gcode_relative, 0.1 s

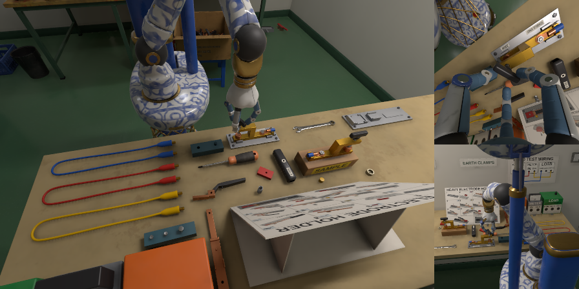R 371 242 109, 0 -1 -100, 88 47 0, 38, tips 0 -27 147, 24 14 146, -23 14 146. Base. Camera 812 68 583, -61 14 -78, 22 98 1

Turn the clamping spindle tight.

G91 G1 X-1.5 Y-1.3 Z-0.1 A0.1 B0.0 C-13.2 S36.7
